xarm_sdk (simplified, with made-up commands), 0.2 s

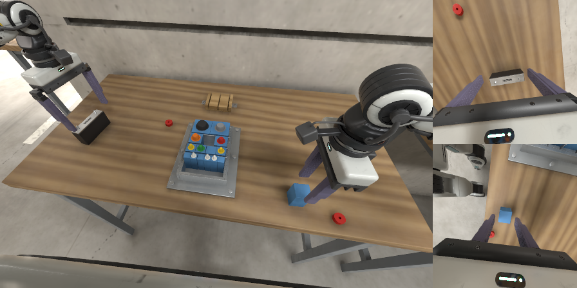R 350 -195 91, 0 0 -100, 100 -1 0, 56. L 538 463 101, -1 -1 -100, -98 22 0, 128. Base. Head 5 52. Camera 145 7 484, 62 6 -78, 10 -100 0
right.set_servo_cartesian([349.8, -195.0, 90.8, 179.8, 0.0, 89.3])
right.set_gripper_position(375)
left.set_servo_cartesian([538.2, 462.6, 101.4, 179.8, -0.7, -102.7])
left.set_gripper_position(850)
base.move(0.0, 0.0, 0.0)
head.move(5.5, 51.5)

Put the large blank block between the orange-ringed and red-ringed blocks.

right.set_servo_cartesian([350.5, -194.7, 90.1, 179.8, -0.1, 89.3])
left.set_servo_cartesian([542.1, 486.5, 91.5, 180.1, 0.0, -101.6])
base.move(0.1, 0.1, 0.0)
